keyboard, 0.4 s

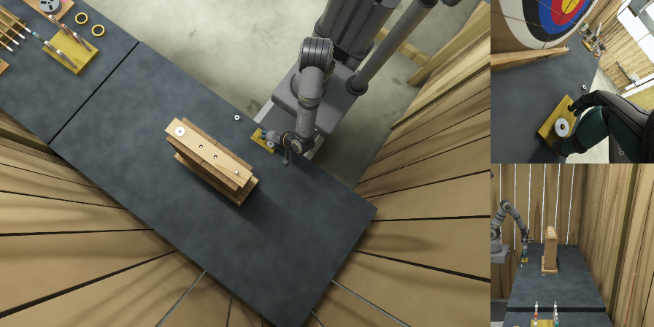R 110 1255 330, 0 100 0, -81 0 59, 56, tips 13 5 105, 18 73 106, 3 73 106. Base. Camera 1296, 0 98 19, 100 0 0

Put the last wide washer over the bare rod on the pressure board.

> f11 x8 thumb 0 4 0 index 0 -3 0 middle 0 -5 0
